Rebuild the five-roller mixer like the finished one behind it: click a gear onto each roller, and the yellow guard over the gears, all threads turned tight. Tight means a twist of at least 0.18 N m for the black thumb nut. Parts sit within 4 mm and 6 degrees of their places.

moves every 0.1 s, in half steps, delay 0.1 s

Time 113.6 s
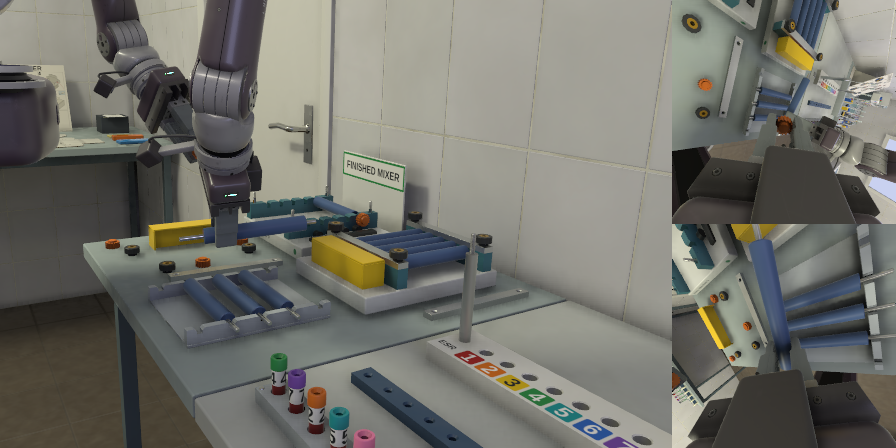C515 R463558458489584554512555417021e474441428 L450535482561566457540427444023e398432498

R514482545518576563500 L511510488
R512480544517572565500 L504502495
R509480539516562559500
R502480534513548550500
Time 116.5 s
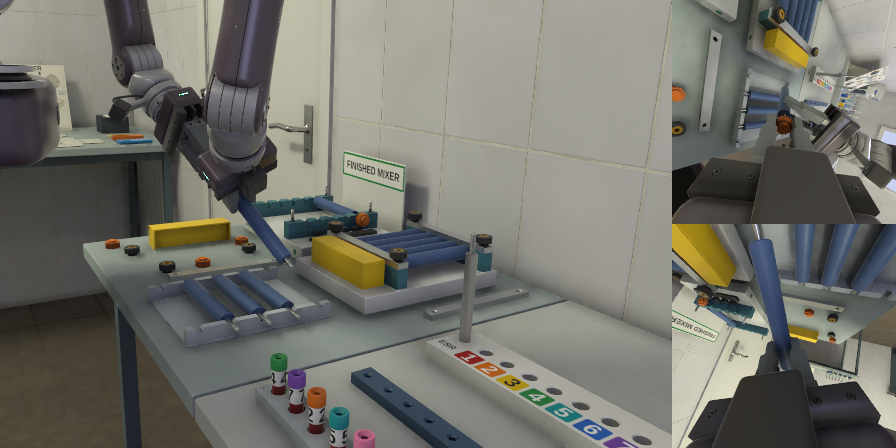C515 R466551472489565575422542453021e476444430 L457542477562565456538426445023e405438495

L512514487
hold
L501502496
L494496501
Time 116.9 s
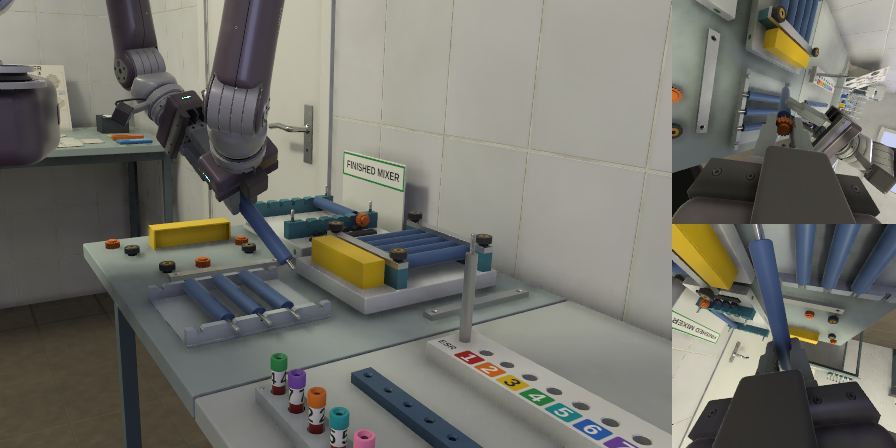C515 R466551472489565575422542453021e476444430 L458542476562565456538426445022e406438495

L492490504
L488488506
hold
L493494502
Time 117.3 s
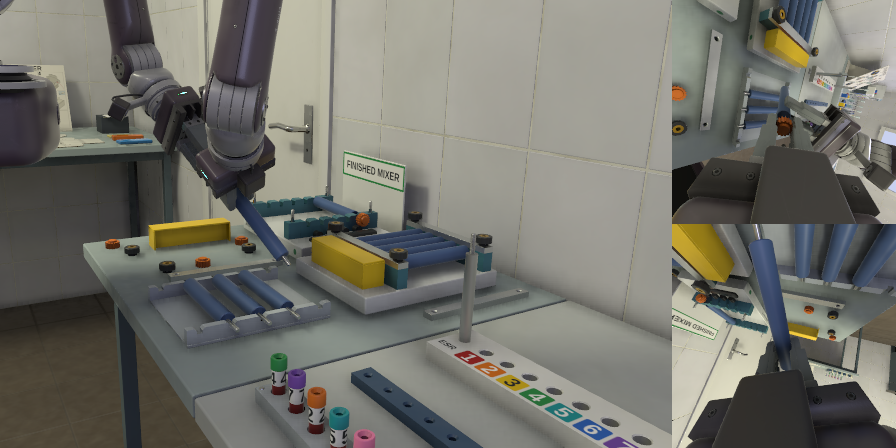C515 R464550473488564576423542453021e475444431 L456541477562565456538426445022e404437496

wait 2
L496494502500500500514
L497496500
hold
L498500499
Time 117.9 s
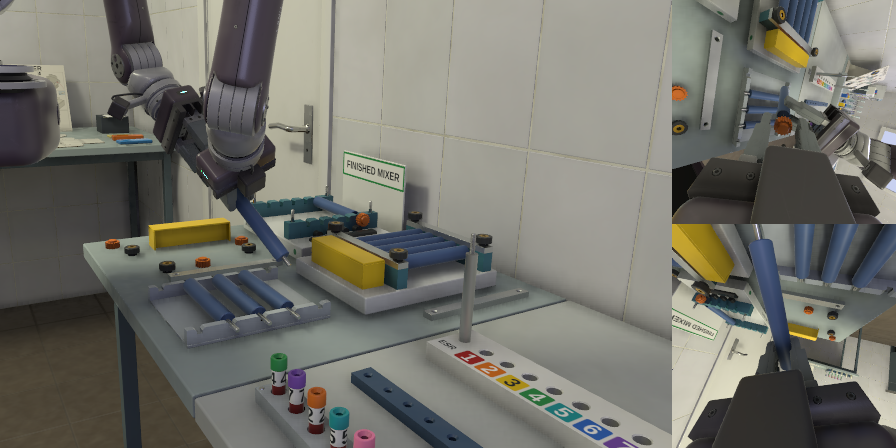C515 R465550473488564576423542453021e476444430 L456541477562565456538426444036e404437496

hold
hold
hold
R506506495498496496500 L485488507
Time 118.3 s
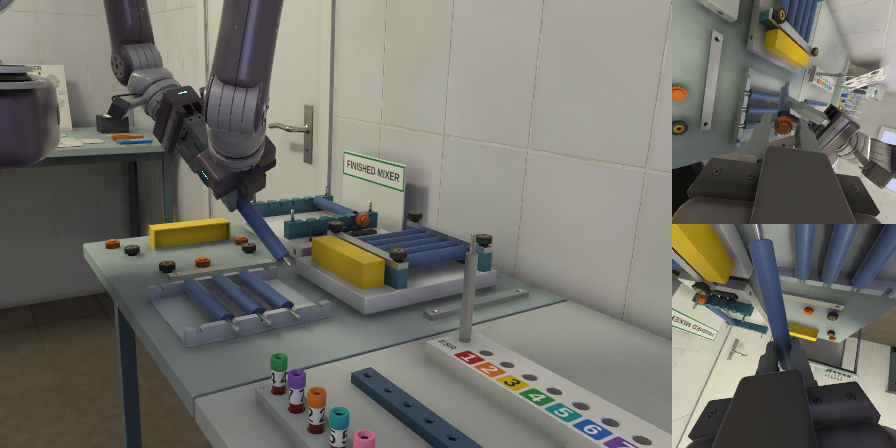C515 R465550473488564576423542452021e476444430 L456541477562565456538426445036e404437496

R513514490497490490500 L473480517500498503500
R507512490491474476500 L460498528499490512500
R502508494484460461500 L448526536499482524500
R501506498478444449500 L428552554499468539500
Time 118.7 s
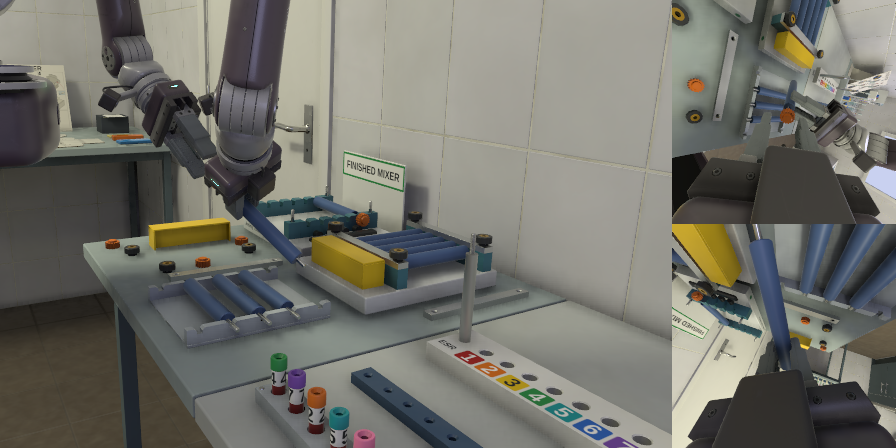C515 R467553471486571569441550437021e475443431 L449541483559570460548430448036e401434499

R502508501477432441500 L408570567499458552500e495508531
R505508506477424441500 L398578574500452557500e497516535
R509506512478422442500 L395578574503450557500
R515504521480420443500 L394578573507446555500
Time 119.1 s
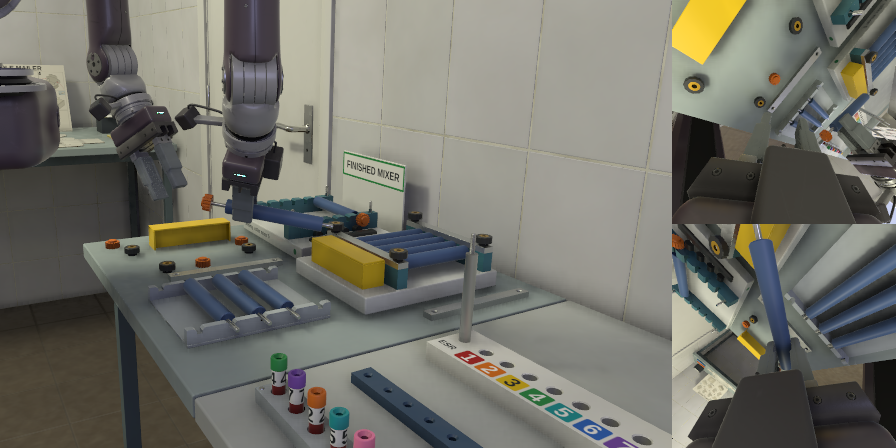C515 R468555473489587548508549413021e466437437 L428557498538589476585456472036e400437507

R519506529482420444500e465494541 L394576573512444551500
R525504543484420444500e464500545 L395572572516446549500
R530504557484420444500 L402566565517448545500
R537504572486420442500 L424548549514460535500
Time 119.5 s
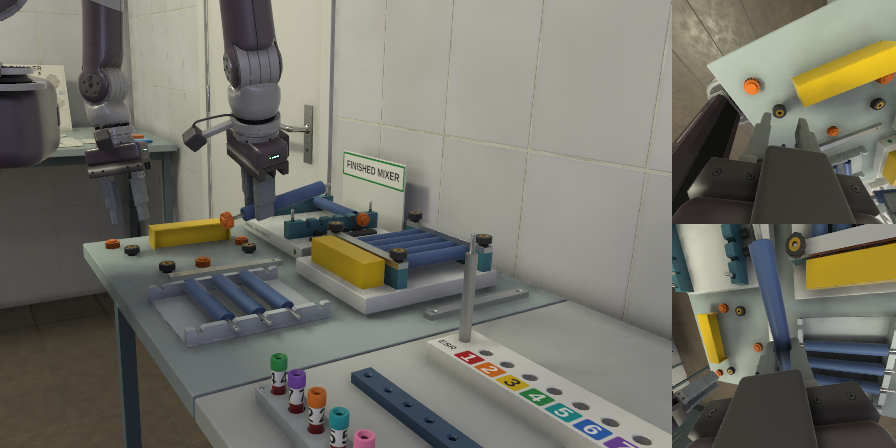C515 R473557482503594533573520435021e458436446 L407573514511599494599490507036e397447513

R543500586486422442500 L450528530509474524500
R551498602484424441500 L474512515506486512500
R557498614482428440500
R560496624482434440500 L498500499
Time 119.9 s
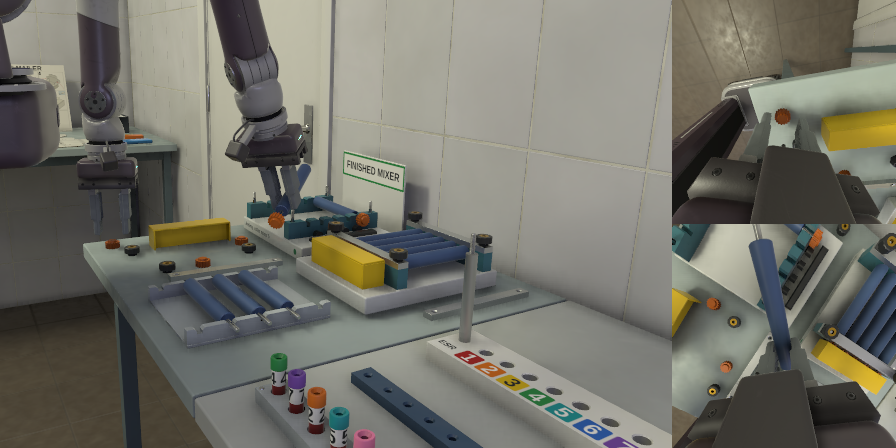C515 R482558500523593529596482480021e451443453 L400577518501600499598499519036e395451513

R561494627484442444500 L501500498502500501500
R561494627484448448500
R556496619484456454500
R543510594489466464500 L497498498
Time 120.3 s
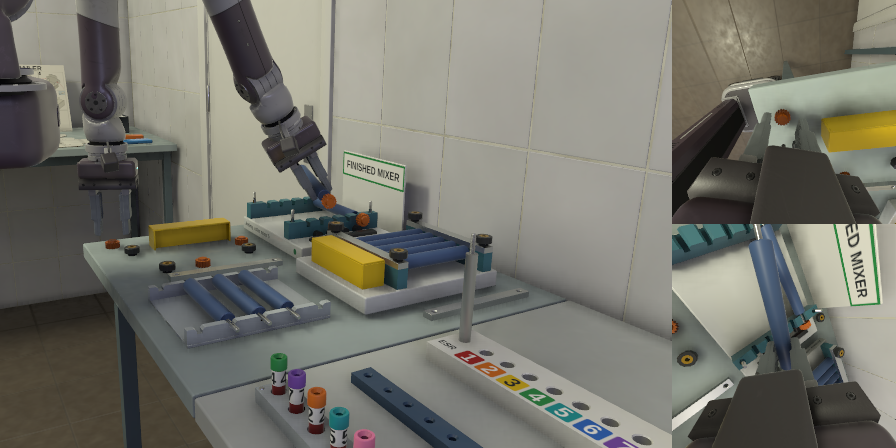C515 R496558530547583531578445529021e448462467 L400578518500600500598500519036e395451512

R532526568493476472500
R518536536497486483500
R508536513
R503522502
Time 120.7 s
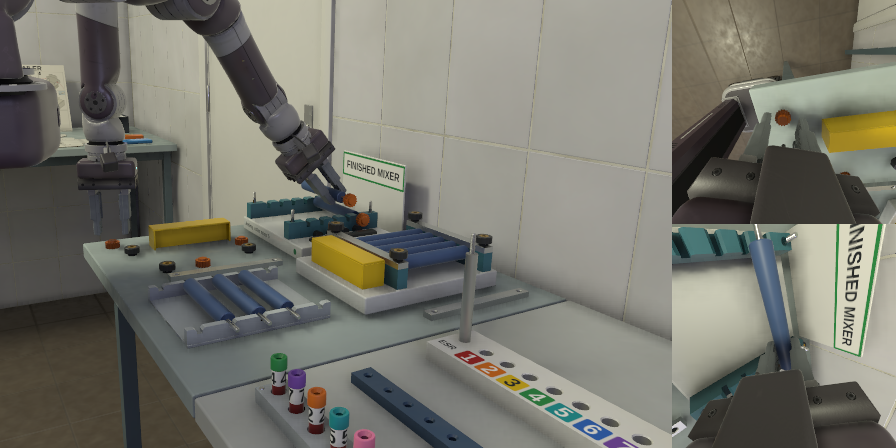C515 R501565540554577533566437541021e447479470 L400577518500600500598500519036e395451512

R501508498
L500498497
R498498496
hold
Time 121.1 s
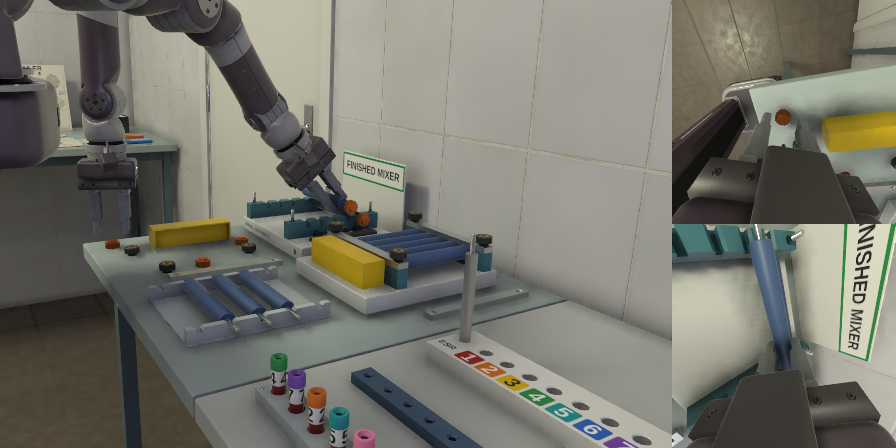C515 R501567540554577534566436540021e447480470 L400577518500600499598500519036e395451512

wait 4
R501496496
hold
hold
R498498496
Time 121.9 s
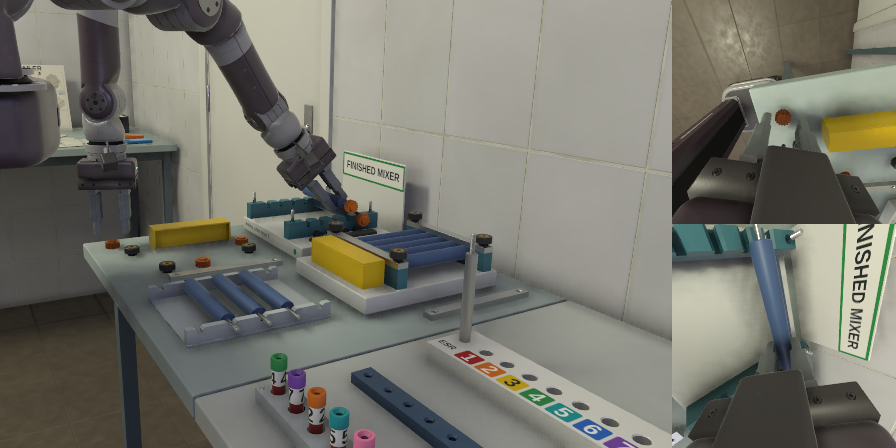C515 R501567540554577534566436540021e447480470 L400577518500600499598500519036e395451512

hold
hold
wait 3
R498500496
R498504496
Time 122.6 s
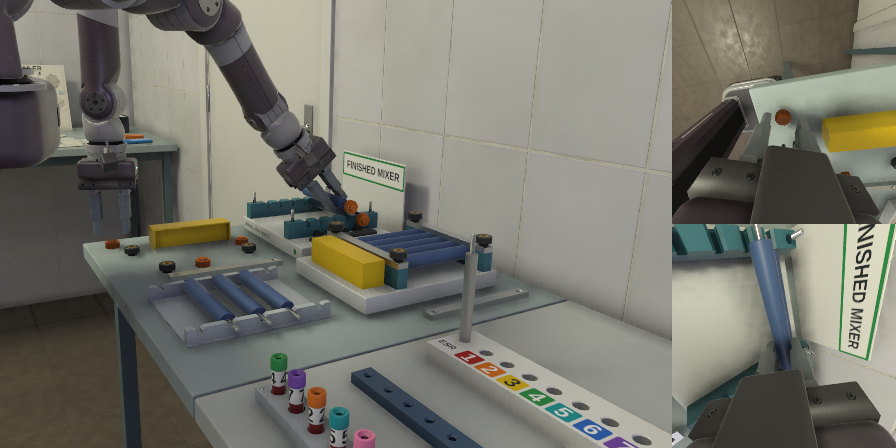C515 R501567540554577534566436540021e447480470 L400577518500600499598500519036e395451512

R498506496
R499508494
R500508497
R500508497
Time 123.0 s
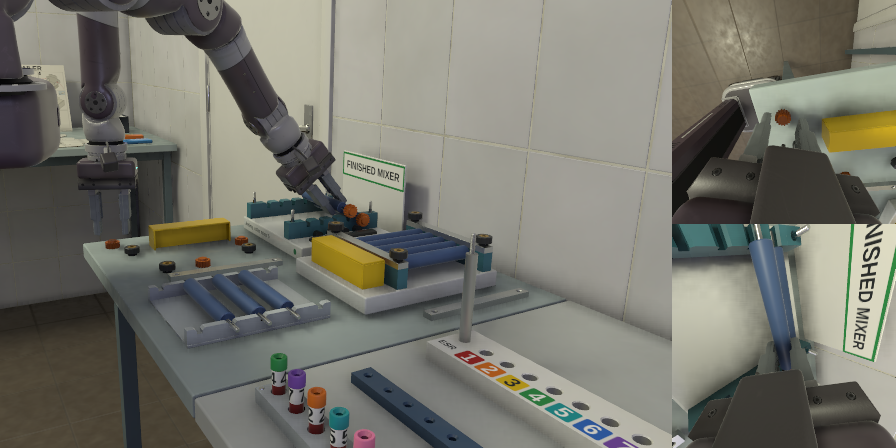C515 R501569539554577534566437540021e447481470 L400577518500600499598500519036e395451512

R498508496
R498508496
R500508497
R500508497
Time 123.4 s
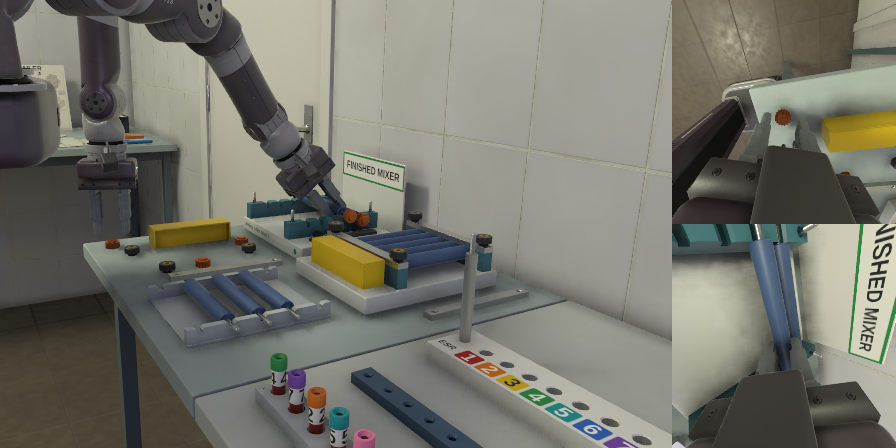C515 R501572540554577534566437540021e447484470 L400577518500600499598500519036e395451512

R500510497
R500508497
R500504497
R498500496
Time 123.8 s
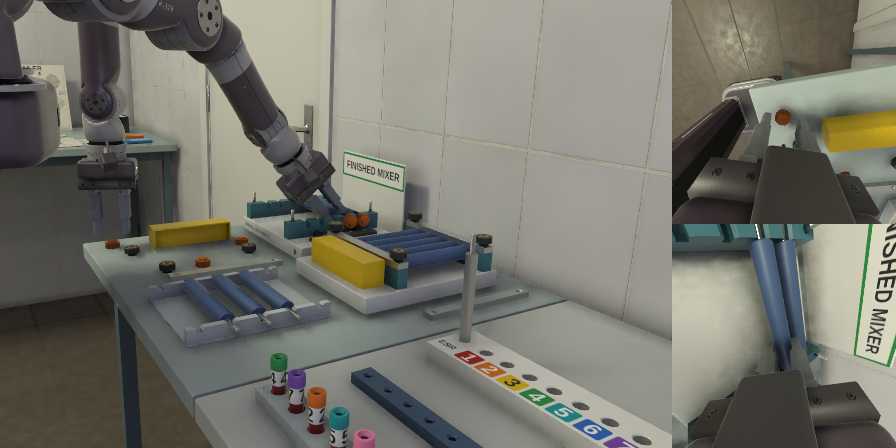C515 R501573540554577534566436540021e447486470 L400577518500600499598500519036e395451512

hold
R498500496500498500500
hold
hold
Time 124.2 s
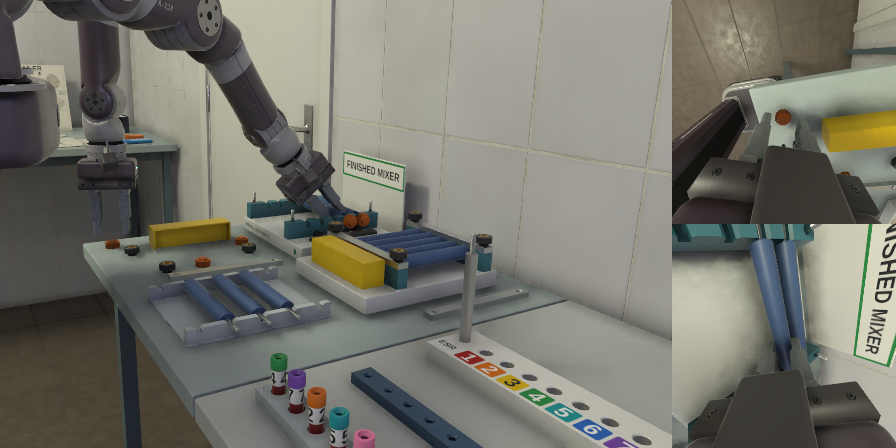C515 R501573540554577534565436540021e447486470 L400577518500600499598500519036e395451512

R498498496500500500510
R498498496500500500509
hold
R498494496
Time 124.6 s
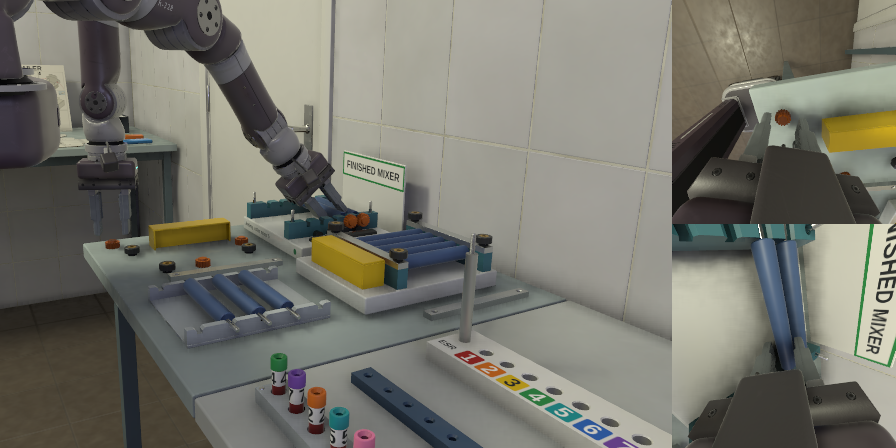C515 R501574540554577534565436541030e447486470 L400578518500600499598500519036e395451512

hold
hold
hold
hold
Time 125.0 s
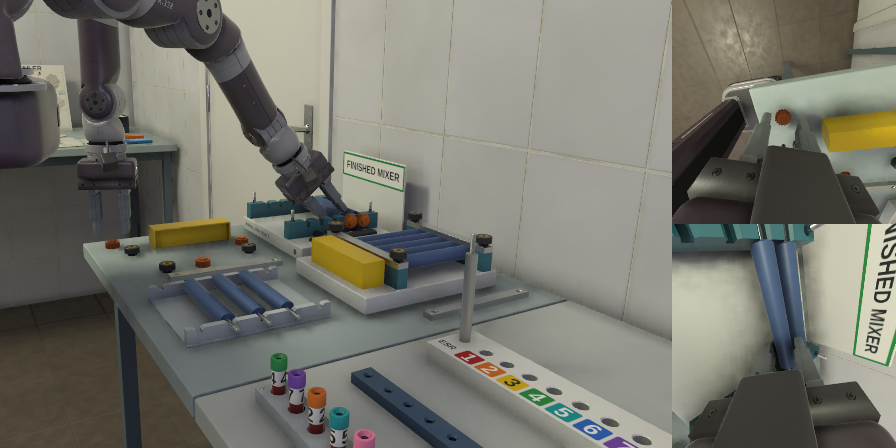C515 R501573539554577534565436541030e447485470 L400577518500600499598500519036e395451512

hold
hold
R492480491 L498488496
R485460487 L498482496
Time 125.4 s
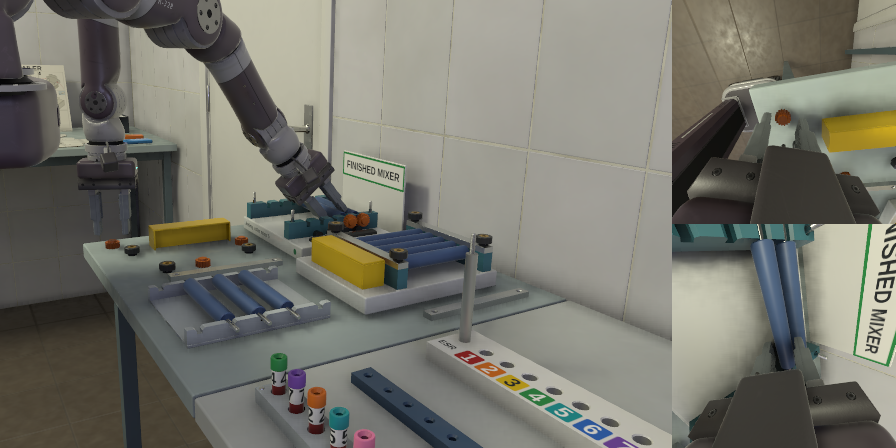C515 R500572539554577534566436541030e447483470 L400577518500600499598500519036e395450512

R487436490 L498494496
R493426492498500503500 L498510496
R497446488490502513500 L500512497
R491476476483502527503
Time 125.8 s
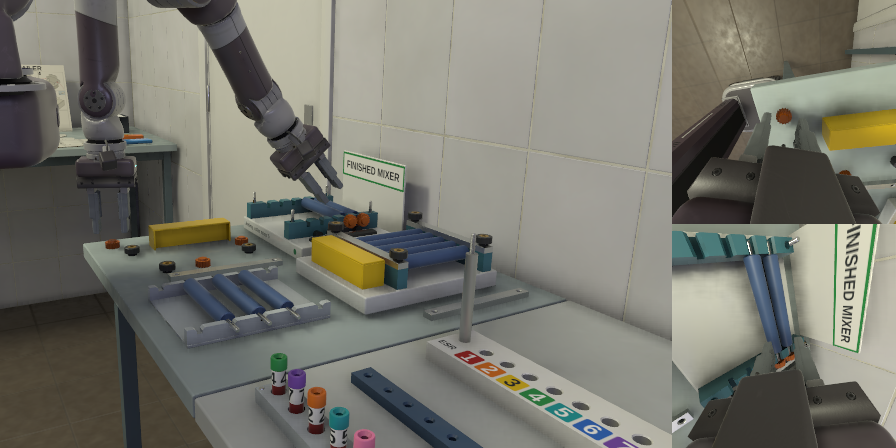C515 R498559537551580532568440542030e447470469 L400577518500600499598500519036e395451512

R477498443475500537500
R465504409475498541500
R457502384478500536500
R454502367483500530500
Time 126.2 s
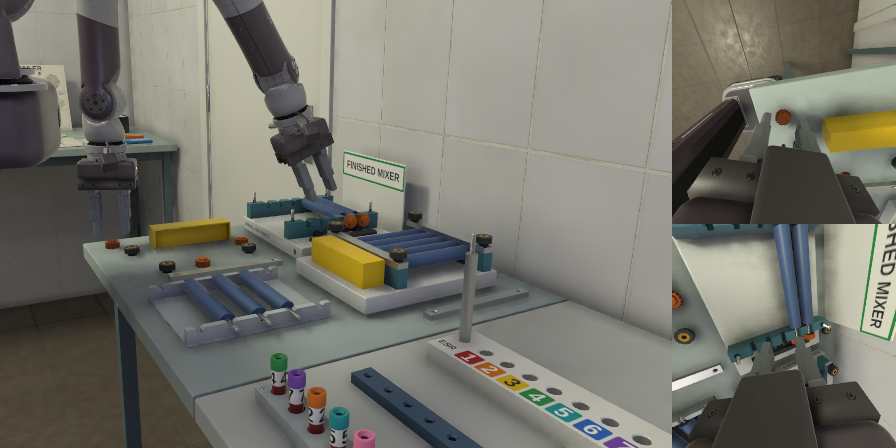C515 R492560520528594517580467550033e451458465 L400578518500600499598500519036e395451512

R455500365486500522500
R458500365487500518500
R458502365489500514500
R458502365490502513500
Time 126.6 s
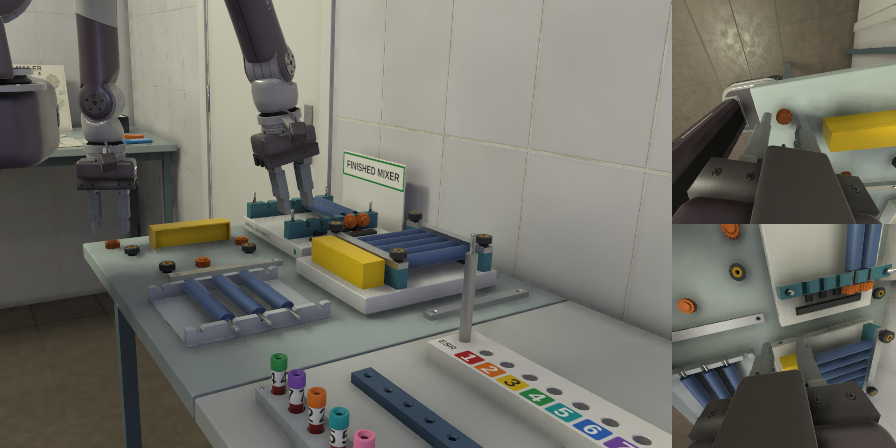C515 R484560495516598511583481552033e453447458 L400578518500600499598500519036e395451512

R457500364490502513500
R458500365490500513500
R458500362492500511500
R458500365493500510500
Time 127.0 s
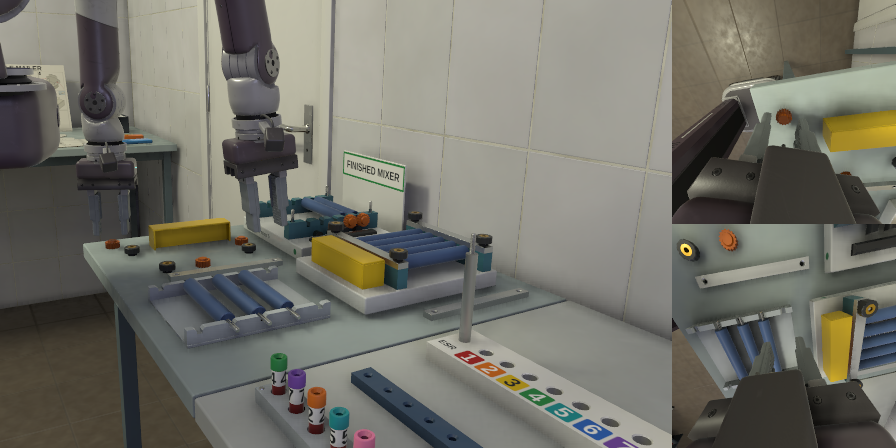C515 R474560463507600504585492552033e457436445 L400578518500600499598500519036e395451512

R459504373494500508500
R462512383494500508500
R471534409494500505500
R481556439495500504500
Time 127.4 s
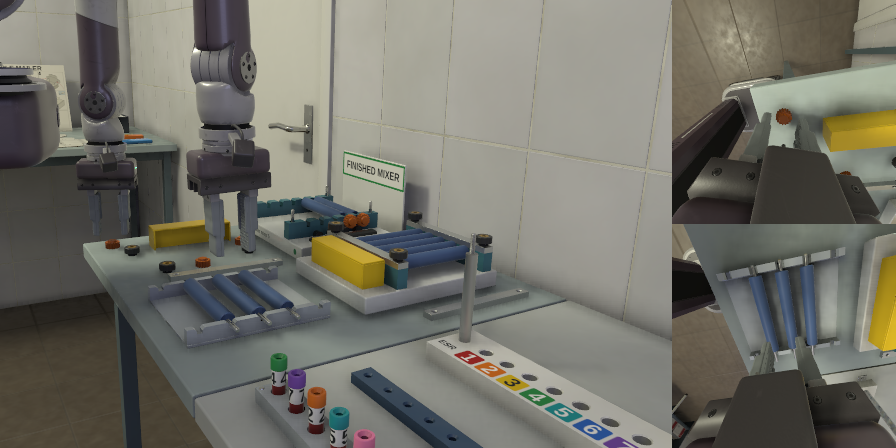C515 R466564439502600501585498553033e457438432 L400577518500600499598500519036e395451512

R489556467
R495544486
R498524496
hold
